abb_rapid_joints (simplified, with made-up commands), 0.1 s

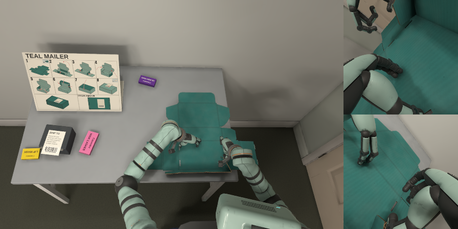R joints 43 15 -22 120 58 -134 82, 503 -87 847, 2 0 -100, 99 12 2, 29, tips 13 10 91, 13 67 92, 5 37 63. L joints 58 32 -34 85 102 -89 -17, 546 61 793, 2 -4 -100, -9 100 -4, 70, tips 13 2 104, 18 -81 106, 4 -81 105. Torso joints 169. Base. Camera 79 243 1974, 47 -8 -88, -3 -100 7
T_ROB_R: MoveAbsJ [42.9,15.1,-22.2,120.1,58.3,-134.1,82.2], v10, fine, tool0;
T_ROB_R: g_MoveTo 29.2;
T_ROB_R: Set_thumb [12.7,10.2,90.7];
T_ROB_R: Set_index [13.2,67.3,91.7];
T_ROB_R: Set_middle [5.0,36.6,62.7];
T_ROB_L: MoveAbsJ [57.6,32.3,-33.6,84.9,102.5,-88.9,-16.5], v10, fine, tool0;
T_ROB_L: g_MoveTo 70.5;
T_ROB_L: Set_thumb [12.9,2.1,104.1];
T_ROB_L: Set_index [18.1,-80.7,105.6];
T_ROB_L: Set_middle [3.6,-81.2,104.7];
Set_torso [169.3];
Set_base [0.0,0.0,0.0];

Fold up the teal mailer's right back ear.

T_ROB_R: MoveAbsJ [44.1,18.7,-17.6,123.4,63.8,-134.7,79.5], v300, fine, tool0;
T_ROB_R: g_MoveTo 28.2;
T_ROB_R: Set_thumb [12.8,11.3,90.7];
T_ROB_R: Set_index [12.7,67.6,91.8];
T_ROB_R: Set_middle [5.8,36.6,62.3];
T_ROB_L: MoveAbsJ [57.3,31.6,-34.2,83.5,101.8,-88.8,-17.2], v60, fine, tool0;
T_ROB_L: g_MoveTo 67.1;
T_ROB_L: Set_thumb [14.3,-1.7,105.3];
T_ROB_L: Set_index [18.2,-80.6,105.6];
T_ROB_L: Set_middle [3.4,-82.9,106.3];
